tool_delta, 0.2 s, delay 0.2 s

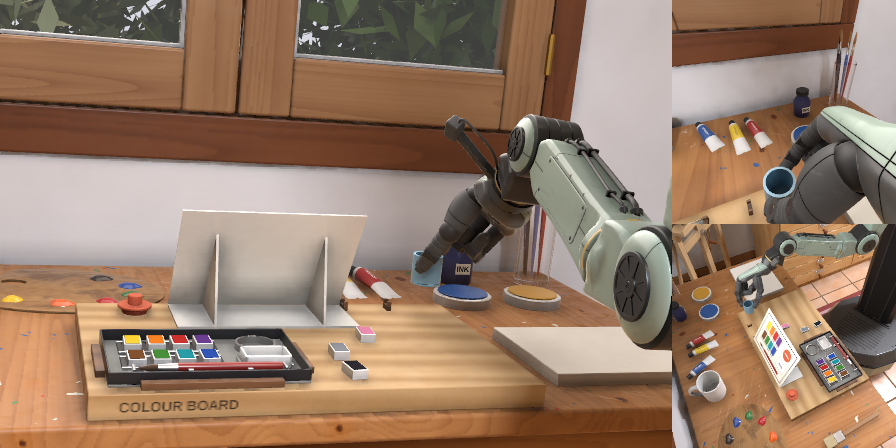R 155 288 1277, -54 81 21, 36 0 93, 18, tips 19 30 148, 20 83 150, 8 52 80, -14 49 72. Base. Camera 397, 2 20 98, 100 -9 0

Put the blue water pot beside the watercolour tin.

R574450435501496499485t501515496i502484496m500501496r500501496 B500500500
